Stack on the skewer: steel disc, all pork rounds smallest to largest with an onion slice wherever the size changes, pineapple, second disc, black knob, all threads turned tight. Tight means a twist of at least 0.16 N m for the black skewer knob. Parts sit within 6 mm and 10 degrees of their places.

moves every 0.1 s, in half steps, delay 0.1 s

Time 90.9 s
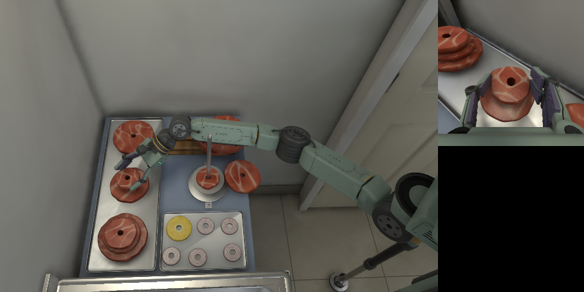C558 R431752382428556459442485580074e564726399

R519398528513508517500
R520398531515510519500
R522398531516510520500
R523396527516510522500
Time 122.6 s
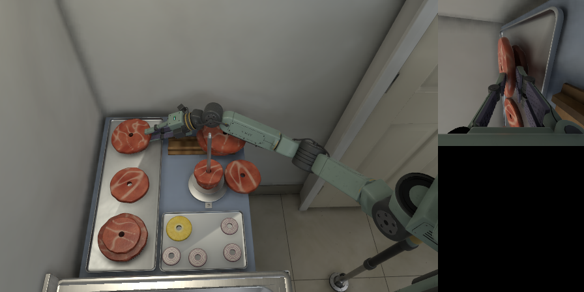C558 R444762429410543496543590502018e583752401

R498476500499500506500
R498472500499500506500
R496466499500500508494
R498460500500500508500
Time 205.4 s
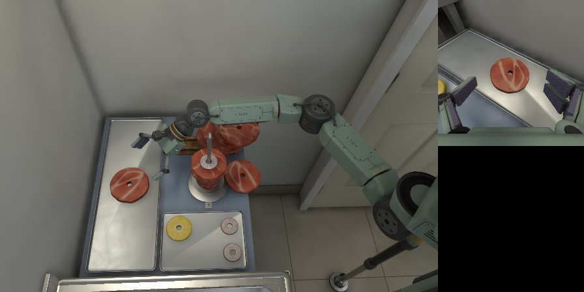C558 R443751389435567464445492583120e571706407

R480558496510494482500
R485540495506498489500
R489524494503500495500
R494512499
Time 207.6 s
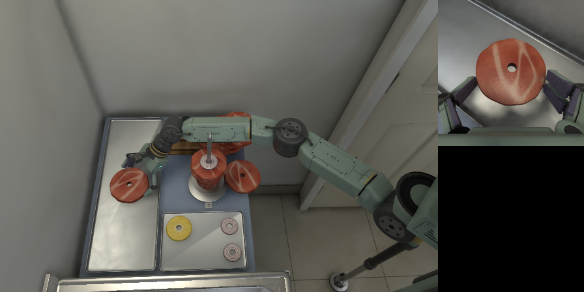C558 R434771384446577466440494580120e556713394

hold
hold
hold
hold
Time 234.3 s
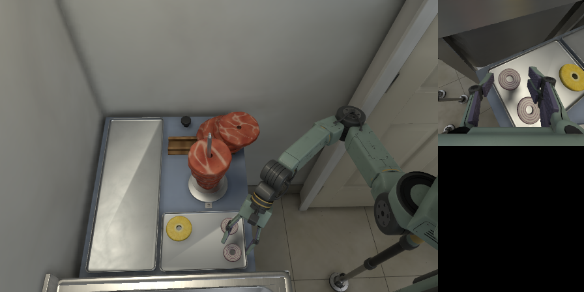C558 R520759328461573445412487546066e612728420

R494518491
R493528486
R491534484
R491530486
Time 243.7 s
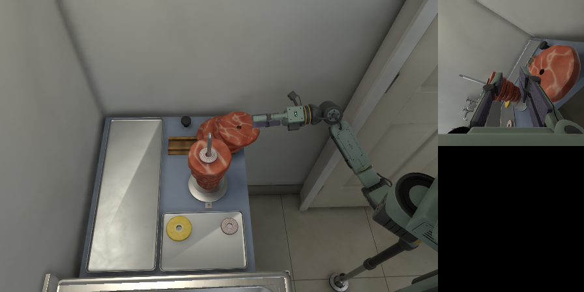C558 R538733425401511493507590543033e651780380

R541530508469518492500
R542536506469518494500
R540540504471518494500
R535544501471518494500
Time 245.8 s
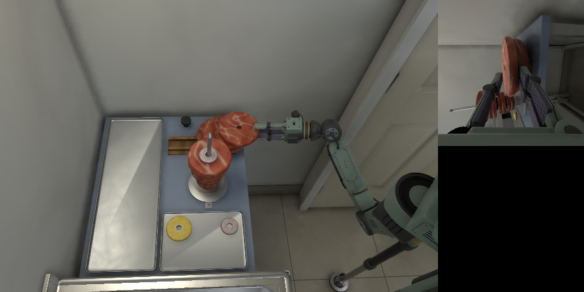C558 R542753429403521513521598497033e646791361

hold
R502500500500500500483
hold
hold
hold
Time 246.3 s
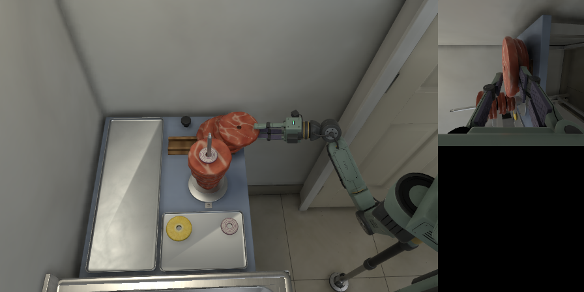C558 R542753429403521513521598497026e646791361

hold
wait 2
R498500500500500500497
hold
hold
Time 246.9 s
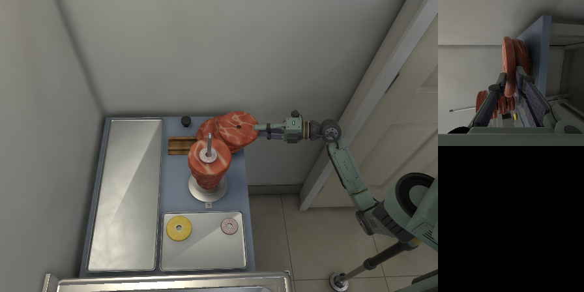C558 R542753429403521513520598498018e645791361

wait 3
R500492500500500500493
R500484500
R498478500
R498474500
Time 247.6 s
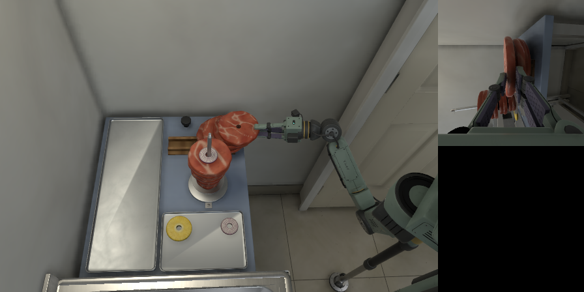C558 R541751429403520513520598498016e647790363

R500470500
R500464500
R498444498500498502500
R495426493501494506500
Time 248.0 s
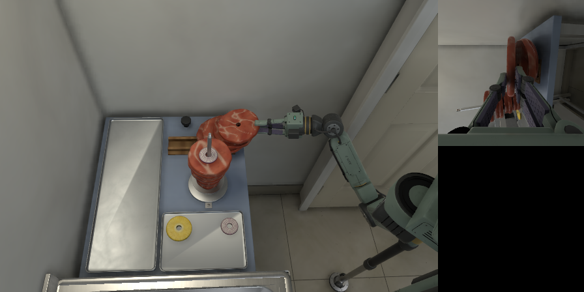C558 R541745429403522513521598497015e649787369

R491416484501488515500e514464552
R487410473500480520500e505468546
R482410466500474522500
R479412461500472522500
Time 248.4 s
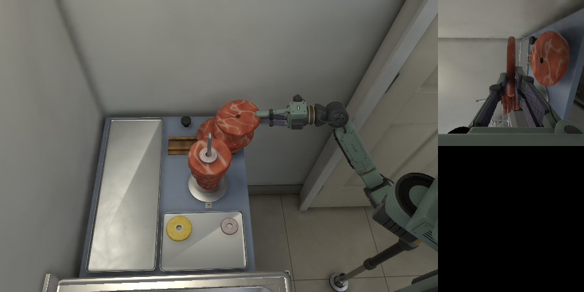C558 R539725424401512500512599499015e652777384

R477410463498476520500
R478408465497478516500
R480406465497476516500
R479408463497476516500
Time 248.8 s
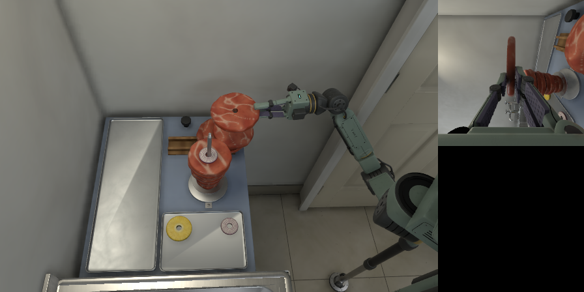C558 R534705416402500481500600499015e647768396

R468418455495478513500
R456434442496480509500
R446452434499480506500
R444470436502482502500
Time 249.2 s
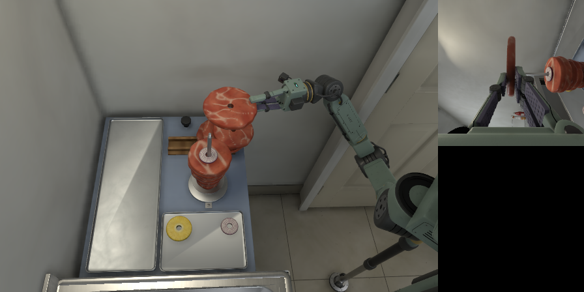C558 R526688405407493464493600496015e638759406

R450502445502486498500
R462532464503494495500
R476534477503498496500
R485520483
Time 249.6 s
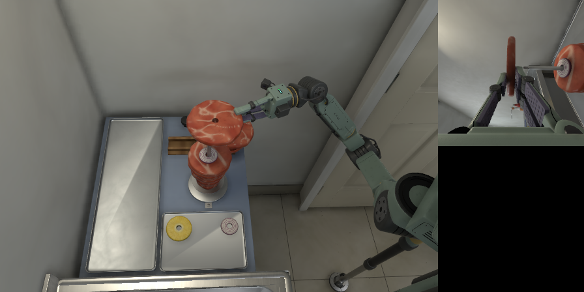C558 R515691395410496456497600498015e633757408

R492508490
R499502496
hold
hold
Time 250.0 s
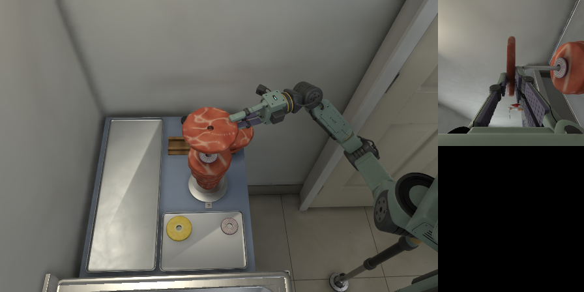C558 R514692393410497456497600499015e632758408

hold
R498510500
R496524501
R496534501
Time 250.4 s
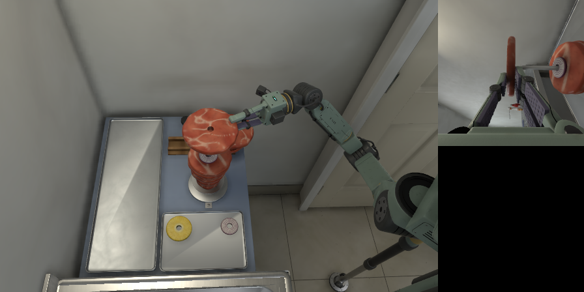C558 R514695393410497456497600499015e632760406

R500542500
R500554500
R500564500
R500572500
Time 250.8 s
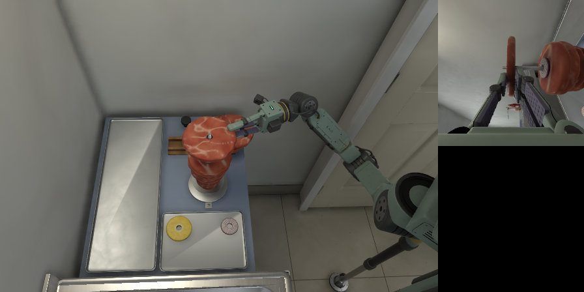C558 R513705393410497456497600499015e633766402

R500572500
R500556500
R500536500500500498510
R500516498500500498507
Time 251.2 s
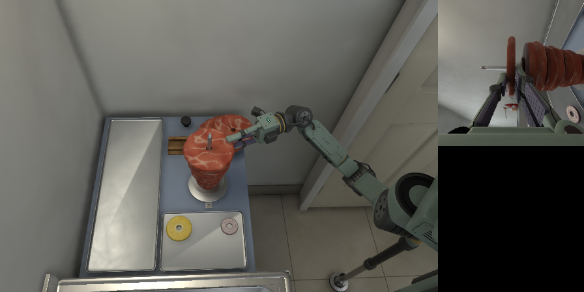C558 R513720393410497456497600499017e635776391

hold
hold
hold
hold
R511500506
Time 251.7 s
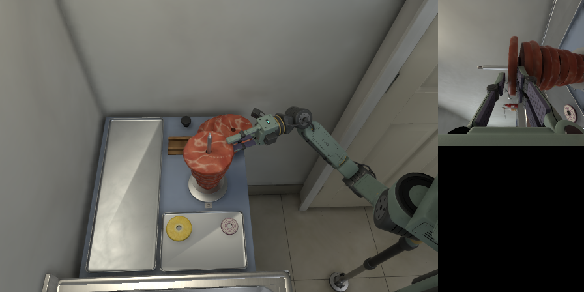C558 R513720393410497456497600499023e635776391

R524500513
R539498520
R552500527
R560510538500504498500
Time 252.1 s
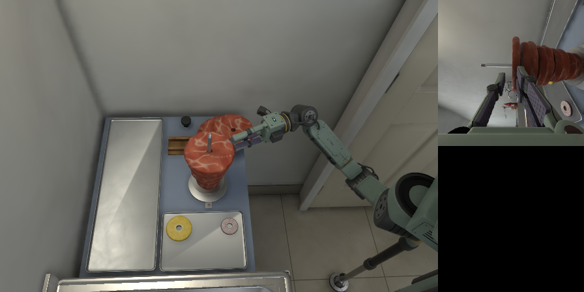C558 R520720396410497456497600499022e637777390

R562522549501510494511
R543538551500518488500
R524550552501526484500
R524556552503530484500
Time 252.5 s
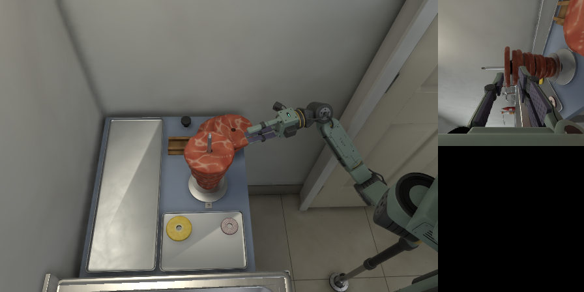C558 R531726407406503466503600499033e644779384

R534554552503530486500
R538558556503532484500
R536558554503530484500
R544558547502530488500
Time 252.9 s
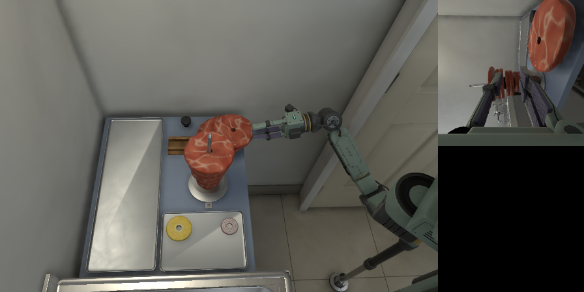C558 R539740420401515492515599499033e650785372

R551558539504530491500
R535554527504524493500
R512550521501518494500
R493536513501510496500
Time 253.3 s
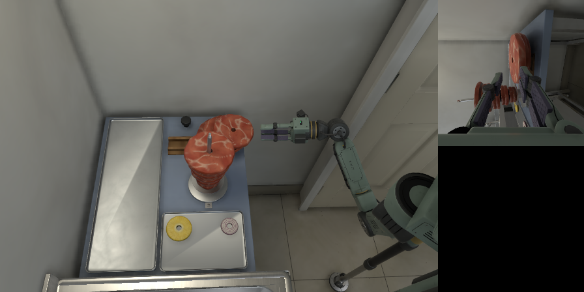C558 R547753427403520511520598497033e645793357

R487520505
R489510502
hold
hold
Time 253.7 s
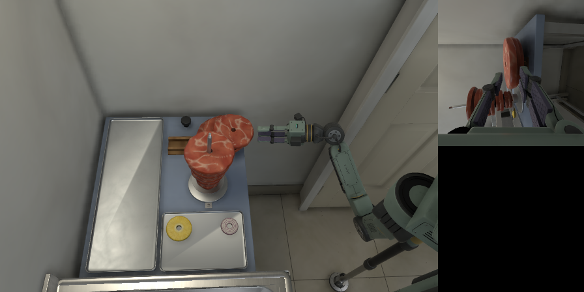C558 R545755428403521512520598497033e643794356

hold
hold
R489502502
R479506504
R473508503
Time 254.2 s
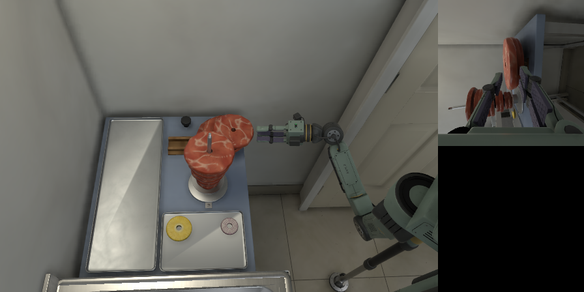C558 R543756428403521512520598497033e643793356

R473504503
R475502503
R481502504
R489502502
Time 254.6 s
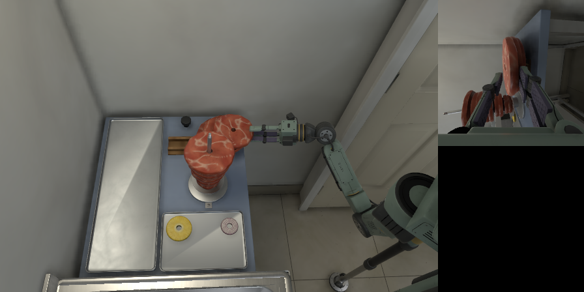C558 R537757429403521512521598497033e643792360

hold
hold
R500500500500502500482
hold
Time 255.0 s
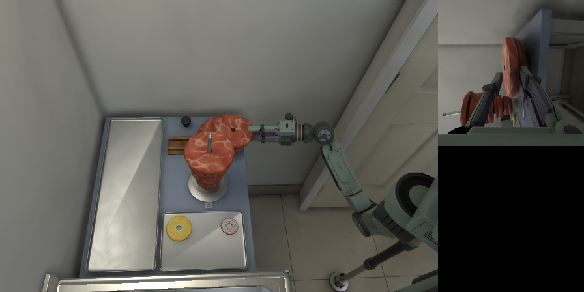C558 R537757429403521513521598497033e642793360

hold
hold
hold
hold
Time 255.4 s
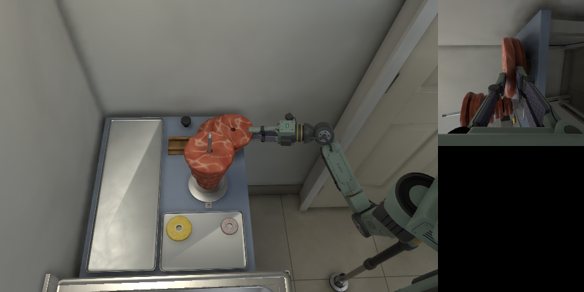C558 R537757429403521513520598497018e642793360

hold
R500500500500500500497
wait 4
R498492500500498498493
R498482500
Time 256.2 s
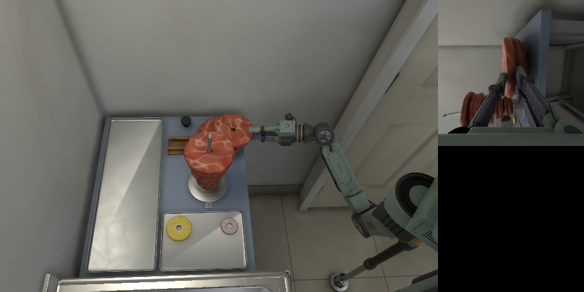C558 R537757429403520513520598497018e642793359

R498476500500500500500
R500474500
R500470500
R500462500
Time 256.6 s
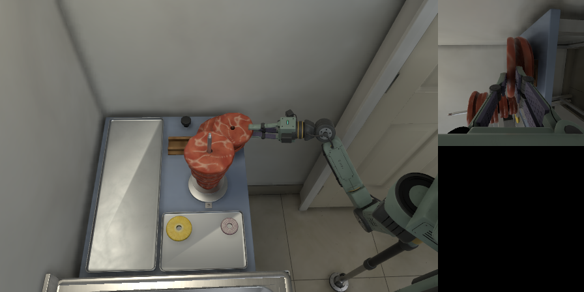C558 R536751429403521513521598497015e645790366

R498442500501498504500
R498420500500494508500
R496404497501488515500
R495396495502482521500
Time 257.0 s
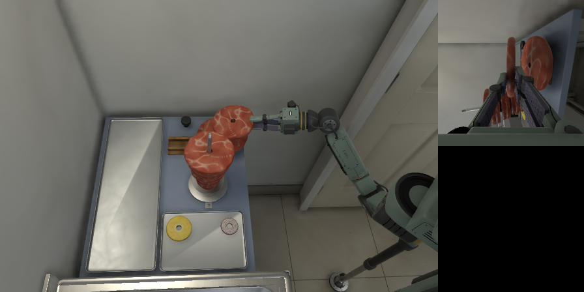C558 R536738429402519509519598498015e648784375

R492396490501478525500
R487400485499476524500
R479404473498476522500
R475404464496476518500
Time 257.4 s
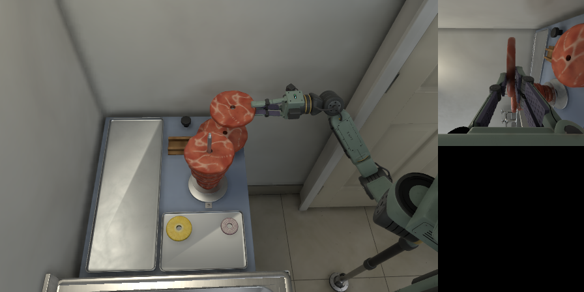C558 R533712425401501489501600499015e647773391

R471408462497476516500
R469410459497476514500
R464424446498478510500
R459436431498478508500
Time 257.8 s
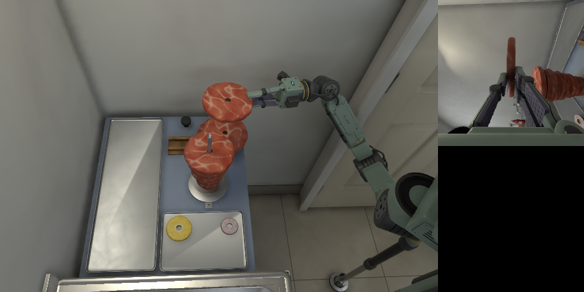C558 R525693415405493471494600497015e640762403

R457450418499480504500
R459466418500482500500
R467500430503484496500
R478530449505490495500
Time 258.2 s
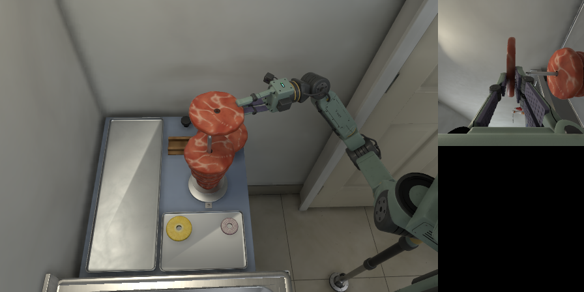C558 R516687398410494457495600497015e632756409

R486532467503496496500
R490520480
R494508491
hold
